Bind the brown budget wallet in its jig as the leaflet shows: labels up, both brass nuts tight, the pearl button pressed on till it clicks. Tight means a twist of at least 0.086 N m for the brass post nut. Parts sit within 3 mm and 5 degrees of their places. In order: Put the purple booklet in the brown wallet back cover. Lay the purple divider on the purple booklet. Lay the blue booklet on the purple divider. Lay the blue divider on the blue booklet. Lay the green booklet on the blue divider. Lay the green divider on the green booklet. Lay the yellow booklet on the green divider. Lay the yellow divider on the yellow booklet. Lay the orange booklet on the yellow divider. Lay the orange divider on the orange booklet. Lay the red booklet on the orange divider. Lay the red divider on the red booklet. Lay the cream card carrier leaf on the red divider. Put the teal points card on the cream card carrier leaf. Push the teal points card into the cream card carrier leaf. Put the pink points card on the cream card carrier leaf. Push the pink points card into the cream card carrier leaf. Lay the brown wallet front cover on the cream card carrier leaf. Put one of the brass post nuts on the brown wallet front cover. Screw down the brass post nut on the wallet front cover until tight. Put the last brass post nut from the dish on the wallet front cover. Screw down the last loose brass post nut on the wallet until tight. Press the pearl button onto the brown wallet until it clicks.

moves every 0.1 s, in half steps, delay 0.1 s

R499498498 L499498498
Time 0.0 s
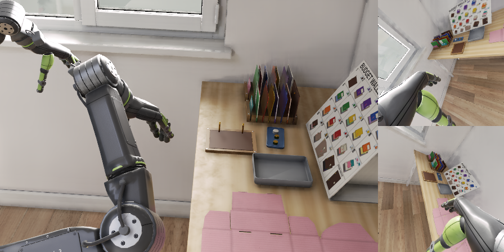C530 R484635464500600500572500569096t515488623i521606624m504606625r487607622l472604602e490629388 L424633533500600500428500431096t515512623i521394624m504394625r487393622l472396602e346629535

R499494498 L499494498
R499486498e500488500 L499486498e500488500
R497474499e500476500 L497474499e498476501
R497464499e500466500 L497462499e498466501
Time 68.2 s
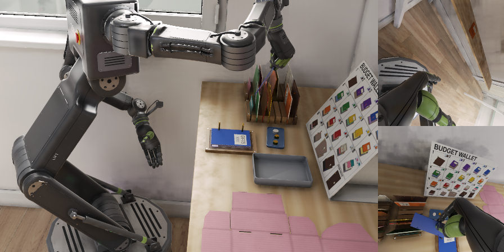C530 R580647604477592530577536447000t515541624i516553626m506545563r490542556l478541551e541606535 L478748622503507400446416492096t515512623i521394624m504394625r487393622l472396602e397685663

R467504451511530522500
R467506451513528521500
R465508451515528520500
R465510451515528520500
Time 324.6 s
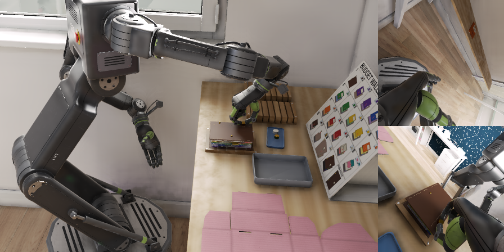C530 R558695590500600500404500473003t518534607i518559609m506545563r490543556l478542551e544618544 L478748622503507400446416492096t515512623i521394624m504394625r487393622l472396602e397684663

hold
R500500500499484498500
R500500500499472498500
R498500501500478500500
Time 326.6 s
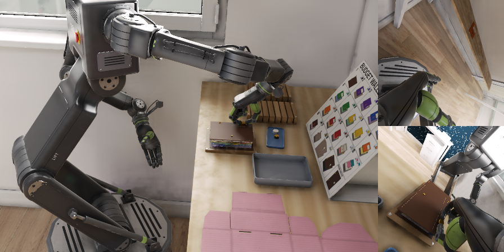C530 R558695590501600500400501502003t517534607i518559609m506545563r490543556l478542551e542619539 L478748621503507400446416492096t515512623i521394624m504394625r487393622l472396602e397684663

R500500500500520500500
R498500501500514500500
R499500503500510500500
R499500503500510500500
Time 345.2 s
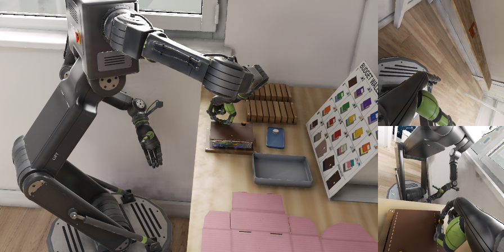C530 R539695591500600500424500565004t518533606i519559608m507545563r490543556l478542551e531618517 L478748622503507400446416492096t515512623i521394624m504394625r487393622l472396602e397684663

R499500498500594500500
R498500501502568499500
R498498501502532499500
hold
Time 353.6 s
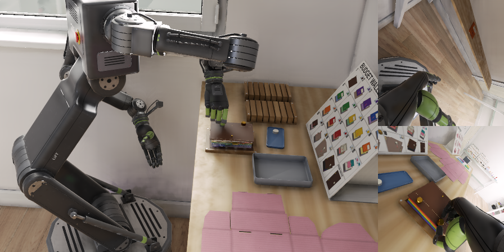C530 R538694590500600500526500403012t517528606i517566608m507544574r490540566l478539560e545614550 L478748622503507400446416493096t515512623i521394624m504394625r487393622l472396602e397684663

R502500499500400500500
R502500499500398500500
R500498500500402500500e482494429
R500498500499436498500e480508435
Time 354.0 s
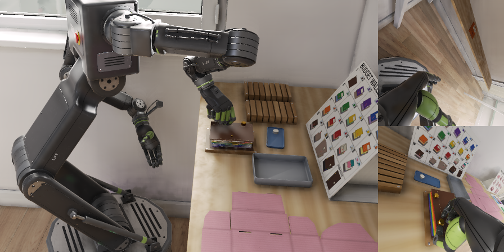C530 R538695590499600500585501448012t517528606i517566608m507544574r490540566l478539560e544608545 L478748622503507400445417492096t515512623i521394624m504394625r487393622l472396602e397685663

R499500498501476497500
hold
hold
R499498503500504500500t500504501i501495500
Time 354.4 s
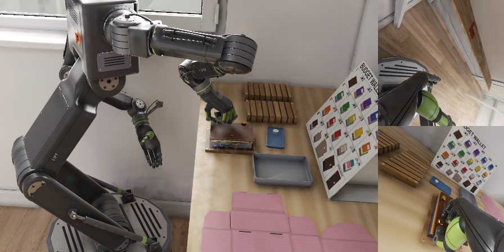C530 R538695590500600500597500475012t517528606i517566608m507544574r490540566l478539560e542609537 L478748621503507400446416492096t515512623i521394624m504394625r487393622l472396602e397685663

R500498500500508500500
R500498500500516500500t500504500i501495500
R498498501500530500500i500495500
R499498503500562500500t500500499i500497499
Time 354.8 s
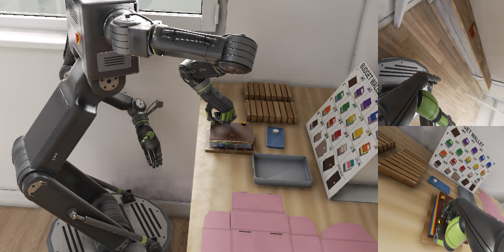C530 R538695589500600500595500469006t517532607i518561608m507544574r490540566l478539560e542610538 L478748622503507400446416492096t515512623i521394624m504394625r487393622l472396602e397685663

R499498503500594500500t501507496i502491495m500500498r500501498l501501498
R497500503498608501500t502515491i503486490m500500497r500500497e513518553
R495500504499612503500t503519489i504484489m500500497l501500497e510500548
R498498505500612500500t503519489i503483489m500500497r500500497l501500497e507492534
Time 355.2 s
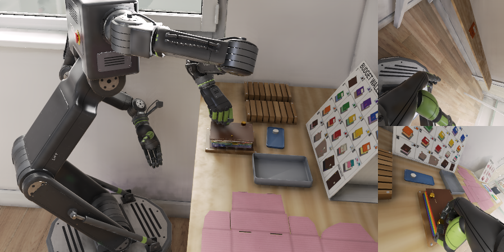C530 R538695590500600500551500414004t517533606i520559607m507544571r490540564l479540558e545615549 L478748622503507400446416492096t515512623i521394624m504394625r487393622l472396602e397684663

R498498505500612500500t503521488i503481488m500500497r500500497e503496514
R500498504500610500500t503520489i504481489m500500497r500500497l500500498
R500498504501610502500t502518490i504482489m500500497r500500497l500500498
R501498504503610501500t502516491i504483490m500500497l500500498
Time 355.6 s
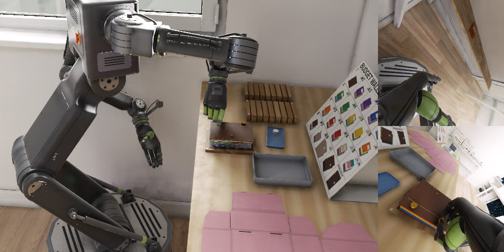C530 R538695590500600499471499404003t518534606i518559608m507544568r490540561l479540555e545616549 L478748622503507400446416492096t515512623i521394624m504394625r487393622l472396602e397685663

R501500504502612499500t501515492i503485491m500500497r500501497l500501498
R501500502500610500500t501513493i503487492m500500497l500501498
R501498502500610500500t501512494i503488493r500501498l500501498
R503498501500612500500t501511494m500501498r500501498
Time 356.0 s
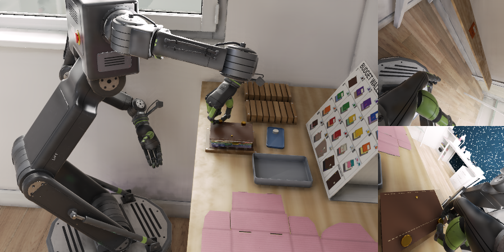C530 R538695591499600500409499458003t518533606i519559608m507544564r490541558l478541552e542619538 L478748622503507400446416492096t515512623i521394624m504394625r487393622l472396602e397685663

R502500499502610499500i500489493l500501499
R503500497501610497500t502510495i498489494r500501499
R501500497499612498500r500502499
R502498499500612500500i502489494
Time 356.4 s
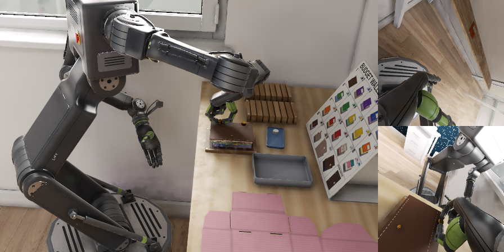C530 R538695591500600500404500528004t517533606i518559608m507545563r490542556l478541551e536620525 L478748622503507400446416492096t515512623i521394624m504394625r487393622l472396602e397685663

R501500497502608499500
R501500497501602497500
R499500498499596498500
R499500498500570500500
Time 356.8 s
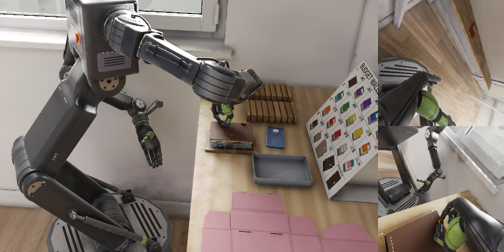C530 R539695591499600500454500589004t518533606i518559608m507545562r490543556l478542551e525618509 L478748621503507400446416492096t515512623i521394624m504394625r487393622l472396602e397685663

R498498501502530499500
hold
Rt501506497i502493496
Rt501503498i501495497
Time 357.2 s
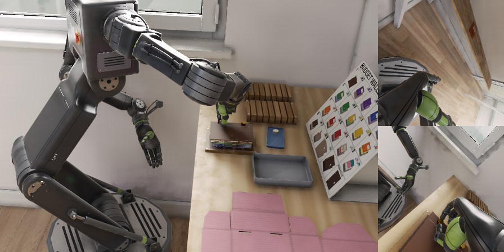C530 R539695590499600500485499599004t518533606i518559608m507545562r490543556l478542551e520616504 L478748621503507400446416492096t515512623i521394624m504394625r487393622l472396602e397685663

hold
hold
R497498503t500504498
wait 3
R498500501500492500500t500502499i501497499
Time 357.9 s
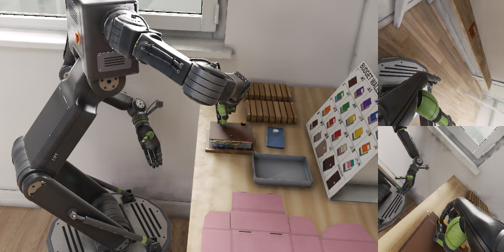C530 R539695591500600500484499599004t518533606i518559608m507545562r490543556l478542551e520616504 L478748621503507400446416492096t515512623i521394624m504394625r487393622l472396602e397685663

R499498503500480500500t500499500i500501500e513494512
R499498503497450499500t500497500i500502500
R499496503499418498500t500495501i499504500
R497498503500402500500t499495500i499506499m500499503r500498502l500499502
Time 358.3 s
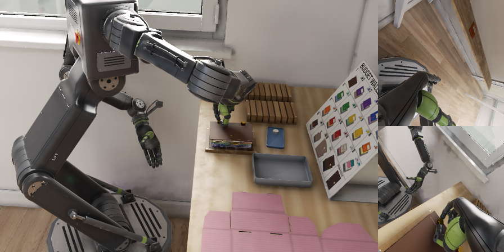C530 R539695591500600500450500587008t518530607i518562608m507545562r490543556l478542551e525617510 L478748621503507400446416492096t515512623i521394624m504394625r487393622l472396602e397684663

R498498505500398500500t499498500m500498507r500499504l501498503
R497498503500398500500i500503500m500499508r500498507l501498505
R497496503500396500500m500499507l500499503
R498498501499396498500i500499500m499500505r500499503l500500502
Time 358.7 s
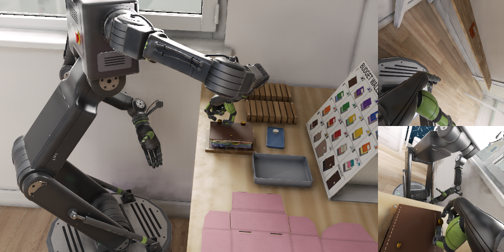C530 R538694591500600501407499538012t517528607i517566608m507543570r490541561l479539555e533619521 L478748622503507400446416492096t515512623i521394624m504394625r487393622l472396602e397685663

R498498501499398498500i500499500r500500502l500500502e536500578
R498498501497398499500r500500502
R498498501497398497500
R497500499499398496500m500500501r500500502l500500502
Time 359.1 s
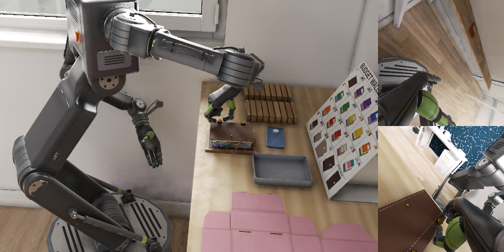C530 R538694591499600501407500462011t517528607i518566608m506543573r490541564l478539557e541620537 L478748621503507400446416493096t515512623i521394624m504394625r487393622l472396602e397684663

R497500497499398498500e516488550
R497498499499398498500
R497498499499398498500l501500501e510476537
R499498498499398498500e509464533
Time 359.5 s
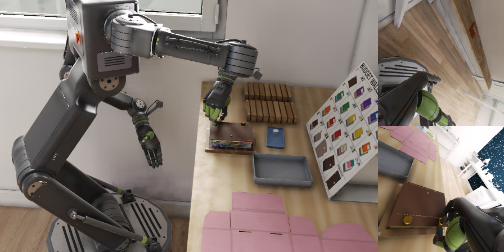C530 R537694591500600501460500408011t517528607i518566608m506543574r490541566l478539559e544618547 L478748622503507400446416492096t515512623i521394624m504394625r487393622l472396602e397685663

R499498498499398498500
R499498498499398498500
R499498498498400501500e502474499
R501500497498398501500e497482482
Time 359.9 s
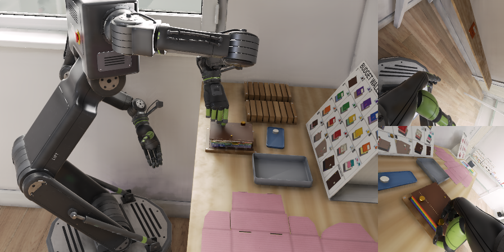C530 R538694590500600501535501406011t517528607i518566608m506543574r490541566l479539560e546612552 L478748622503507400446416492096t515512623i521394624m504394625r487393622l472396602e397684663

R501502497499398498500
R501500497502400499500e488488449
R500498500500404500500e480506418 Le502500499
R500498500499436498500
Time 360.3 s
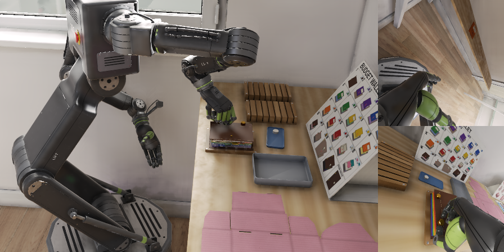C530 R538695590499600500590501456011t517528607i518566608m506543574r490541566l479539560e544608545 L478748622503507400446416493096t515512623i521394624m504394625r487393622l472396602e397685663

hold
Re497506488
hold
hold
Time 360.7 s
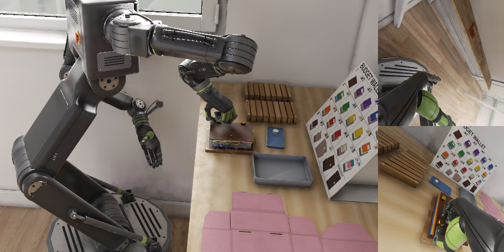C530 R538695590500600500597500475011t517528607i518566608m506543574r490541566l479539560e542610537 L478748622503507400446416492096t515512623i521394624m504394625r487393622l472396602e397684663

hold
R498498501500500500500
Rt500505500i500495500
R498498501500504500500
R500498500500512500500i500495500
R501498502500520500500i500495500
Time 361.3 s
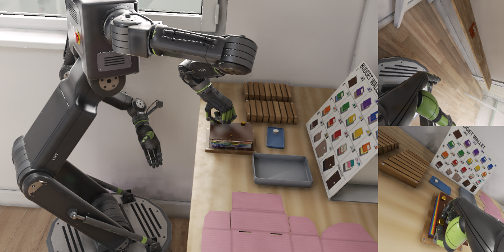C530 R538695590500600500596500472006t517532607i518562608m506543574r490541566l479539560e542611537 L478748622503507400446416492096t515512623i521394624m504394625r487393622l472396602e397684663

R499498503500540500500t501502498i501495498m500501499l500500499
R499500503500576500500t502511494i503489493m500500497r500500498l500500498
R497500503500602500500t503519489i504483488r500500497l500500497e511534549
R495498504500610500500t503520488i504482487m500500497e512508551
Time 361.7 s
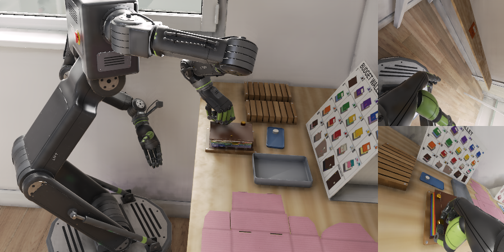C530 R538695590500600500582500443004t517533606i519559607m506543573r490541565l479539559e543614542 L478748621503507400446417492096t515512623i521394624m504394625r487393622l472396602e397684663

R498498505501610502500t503521488i503480487m500500497r499500497l501500497e510482548
R498498505501612502500t502520489i504481488m500500497r499500497
R500498504500612500500t501519489m500500497l501501498
R500498504500612500500t501517490i504482489m500500497r500501497l500500498e497512488
